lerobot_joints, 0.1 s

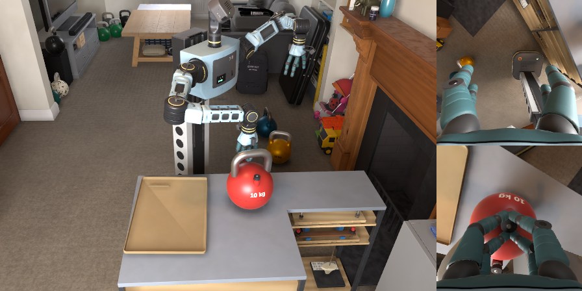R joints 79 64 -88 115 -98 84 165, 428 -254 199, 0 0 -100, 42 91 0, 0, tips 19 -7 130, 19 5 130, -19 4 130, -19 -3 129. L joints 151 67 -125 120 120 -99 138, 367 272 426, 0 0 -100, 0 -100 0, 112, tips 19 66 131, 19 -66 131, -19 -66 131, -19 66 131. Torso joints 692. Base. Camera 1112 -1416 1158, -49 67 -56, 80 60 2
{"right_j1.pos": 78.6, "right_j2.pos": 64.2, "right_j3.pos": -88.0, "right_j4.pos": 114.6, "right_j5.pos": -98.1, "right_j6.pos": 84.4, "right_j7.pos": 165.3, "right_grip.pos": 0, "right_thumb_x.pos": 19.0, "right_thumb_y.pos": -6.5, "right_thumb_z.pos": 130.2, "right_index_x.pos": 18.6, "right_index_y.pos": 5.2, "right_index_z.pos": 130.2, "right_middle_x.pos": -18.6, "right_middle_y.pos": 4.2, "right_middle_z.pos": 130.2, "right_ring_x.pos": -18.6, "right_ring_y.pos": -3.0, "right_ring_z.pos": 129.0, "left_j1.pos": 150.8, "left_j2.pos": 66.8, "left_j3.pos": -124.9, "left_j4.pos": 119.9, "left_j5.pos": 119.5, "left_j6.pos": -98.9, "left_j7.pos": 138.4, "left_grip.pos": 100, "left_thumb_x.pos": 18.6, "left_thumb_y.pos": 66.1, "left_thumb_z.pos": 131.0, "left_index_x.pos": 18.6, "left_index_y.pos": -66.1, "left_index_z.pos": 131.0, "left_middle_x.pos": -18.6, "left_middle_y.pos": -66.1, "left_middle_z.pos": 131.0, "left_ring_x.pos": -18.6, "left_ring_y.pos": 66.1, "left_ring_z.pos": 131.0, "t1.pos": 692.4, "forward.pos": 0.0, "left.pos": 0.0, "turn_left.pos": 0.0}

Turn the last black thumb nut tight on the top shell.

{"right_j1.pos": 78.9, "right_j2.pos": 64.3, "right_j3.pos": -87.9, "right_j4.pos": 114.6, "right_j5.pos": -97.8, "right_j6.pos": 84.7, "right_j7.pos": 159.2, "right_grip.pos": 0, "right_thumb_x.pos": 19.1, "right_thumb_y.pos": -6.5, "right_thumb_z.pos": 129.2, "right_index_x.pos": 18.6, "right_index_y.pos": 4.2, "right_index_z.pos": 129.2, "right_middle_x.pos": -18.6, "right_middle_y.pos": 4.2, "right_middle_z.pos": 129.2, "right_ring_x.pos": -18.6, "right_ring_y.pos": -5.0, "right_ring_z.pos": 129.0, "left_j1.pos": 150.8, "left_j2.pos": 66.8, "left_j3.pos": -124.9, "left_j4.pos": 120.0, "left_j5.pos": 119.5, "left_j6.pos": -98.9, "left_j7.pos": 138.4, "left_grip.pos": 100, "left_thumb_x.pos": 18.6, "left_thumb_y.pos": 66.1, "left_thumb_z.pos": 131.0, "left_index_x.pos": 18.6, "left_index_y.pos": -66.1, "left_index_z.pos": 131.0, "left_middle_x.pos": -18.6, "left_middle_y.pos": -66.1, "left_middle_z.pos": 131.0, "left_ring_x.pos": -18.6, "left_ring_y.pos": 66.1, "left_ring_z.pos": 131.0, "t1.pos": 692.5, "forward.pos": 0.0, "left.pos": 0.0, "turn_left.pos": 0.0}
